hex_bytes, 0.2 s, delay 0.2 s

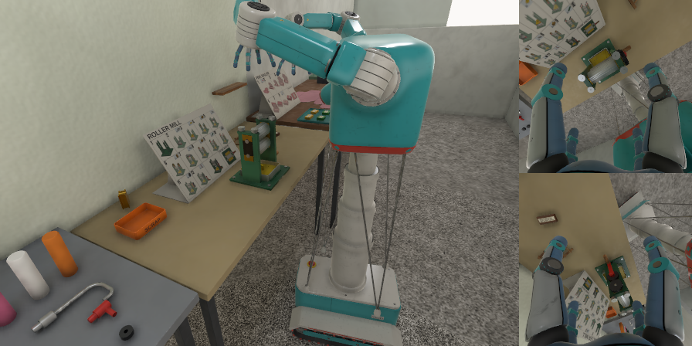R 144 245 1361, -2 98 -20, -12 -20 -97, 126, tips 0 -73 123, 72 0 123, 0 72 123, -72 0 123. L -30 159 1094, 0 100 0, 26 0 97, 126, tips 0 73 123, 73 0 123, 0 -73 123, -73 0 123. Base. Camera 619, -3 49 87, 100 6 0

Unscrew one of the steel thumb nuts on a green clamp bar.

78890E81C8AD8227360008008008008008008008008008008008008008007FA7FE800800800000800800800800800800800800800800800800800800800
